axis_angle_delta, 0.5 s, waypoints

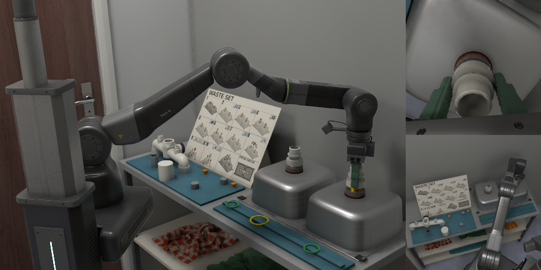R 234 -723 157, 0 0 -100, 99 -13 0, 51. Base. Camera -1184 -648 781, 91 24 -33, 24 -97 -5

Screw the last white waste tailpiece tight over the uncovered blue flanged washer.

position: -0.1 0.0 -0.2; rotation: 0.00 0.00 -1.00 68.1; gripper: 4.2
base: 0.0 0.0 0.0
